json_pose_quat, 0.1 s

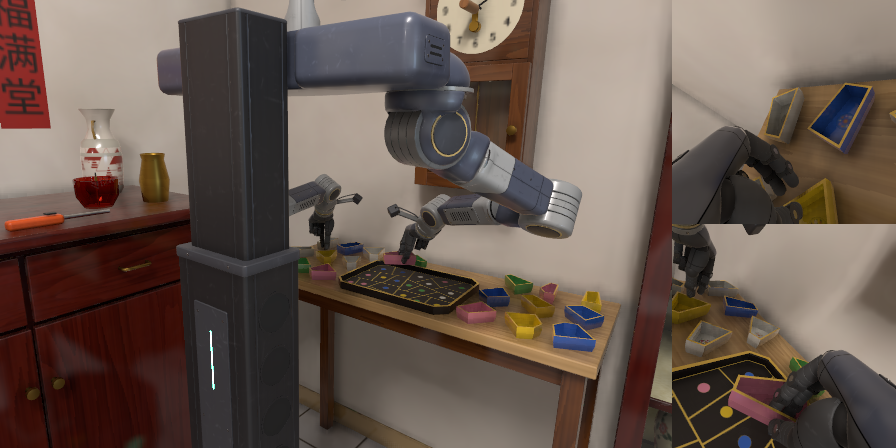R 530 66 77, 6 33 -94, 81 53 23, 0, tips 15 40 124, 24 55 125, 7 54 125, -10 43 56, -22 42 51. L 570 387 50, 0 0 -100, -68 -74 0, 12, tips 15 -33 124, 24 -60 126, 6 -60 125, -10 -40 66, -21 -39 60. Base. Camera -550 -532 452, 77 60 -22, 62 -79 1
{"right": {"position": [0.530, 0.066, 0.077], "rotation": [0.052, -0.456, -0.874, -0.159], "gripper": 0.000, "thumb": [0.015, 0.040, 0.124], "index": [0.024, 0.055, 0.125], "middle": [0.007, 0.054, 0.125], "ring": [-0.010, 0.043, 0.056], "little": [-0.022, 0.042, 0.051]}, "left": {"position": [0.570, 0.387, 0.050], "rotation": [0.002, -0.932, 0.363, -0.001], "gripper": 0.012, "thumb": [0.015, -0.033, 0.124], "index": [0.024, -0.060, 0.126], "middle": [0.006, -0.060, 0.125], "ring": [-0.010, -0.040, 0.066], "little": [-0.021, -0.039, 0.060]}, "base": [0.000, 0.000, 0.000]}

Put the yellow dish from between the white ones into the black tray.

{"right": {"position": [0.506, 0.081, 0.078], "rotation": [0.074, -0.359, -0.918, -0.153], "thumb": [0.016, 0.055, 0.119], "index": [0.022, 0.048, 0.122], "middle": [0.006, 0.047, 0.122], "ring": [-0.010, 0.044, 0.056], "little": [-0.021, 0.041, 0.052]}, "left": {"position": [0.570, 0.388, 0.050], "rotation": [0.002, -0.932, 0.362, -0.001], "gripper": 0.013, "index": [0.023, -0.060, 0.126], "middle": [0.007, -0.061, 0.125], "ring": [-0.010, -0.041, 0.066]}}
